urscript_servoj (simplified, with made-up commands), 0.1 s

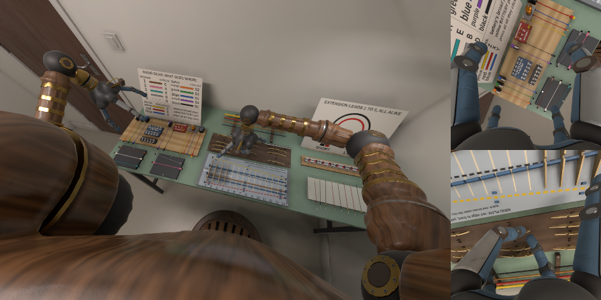R joints 25 67 -101 106 66 -86 48, 550 36 881, -1 1 -100, 81 59 0, 8, tips 0 -14 179, 144 0 159, 0 14 179, -144 0 159. L joints 95 59 -67 103 79 -104 70, 520 633 1063, 21 -27 -94, -37 -91 18, 195, tips 0 110 179, 110 0 179, 0 -110 179, -110 0 179. Torso joints 408. Base. Camera 101 21 1635, 48 13 -87, 25 -97 0
right: servoj([0.4280, 1.1760, -1.7546, 1.8485, 1.1477, -1.5043, 0.8425])
right: rq_move(244)
right: set_thumb([0.000, -0.014, 0.179])
right: set_index([0.144, 0.000, 0.159])
right: set_middle([0.000, 0.014, 0.179])
right: set_ring([-0.144, 0.000, 0.159])
left: servoj([1.6615, 1.0268, -1.1706, 1.7961, 1.3741, -1.8223, 1.2242])
left: rq_move(0)
left: set_thumb([0.000, 0.110, 0.179])
left: set_index([0.110, 0.000, 0.179])
left: set_middle([0.000, -0.110, 0.179])
left: set_ring([-0.110, 0.000, 0.179])
set_torso([0.408])
set_base([0.000, 0.000, 0.0000])

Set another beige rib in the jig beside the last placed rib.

right: servoj([0.4382, 1.1584, -1.6974, 1.7368, 1.1391, -1.5144, 1.0321])
right: set_index([0.147, 0.000, 0.157])
right: set_ring([-0.146, 0.000, 0.157])
left: servoj([1.6611, 1.0275, -1.1698, 1.7961, 1.3750, -1.8230, 1.2249])
set_torso([0.407])
set_base([0.000, 0.000, -0.0001])
